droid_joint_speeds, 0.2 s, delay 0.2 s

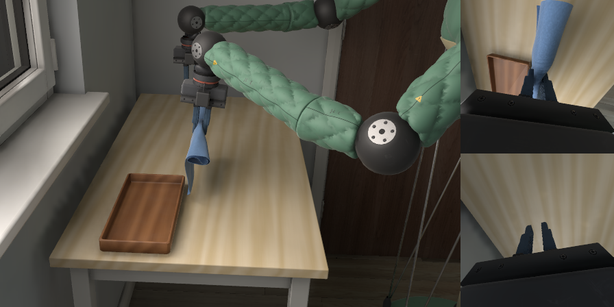R joints 32 50 -34 87 56 -92 -60, 783 -519 132, 0 0 -100, -98 20 0, 18. L joints 46 11 -58 86 39 -98 134, 792 -89 150, 11 -2 -99, -97 20 -11, 14. Torso joints 884. Base. Camera 906 1175 677, -14 -90 -42, -99 14 3

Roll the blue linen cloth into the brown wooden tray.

[0.00, 0.00, 0.00, 0.00, 0.00, 0.00, 0.00, 0.84, 0.01, 0.26, 0.09, 0.02, 0.04, 0.18, -0.17, 0.93, -0.003, 0.000, 0.000, 0.00]
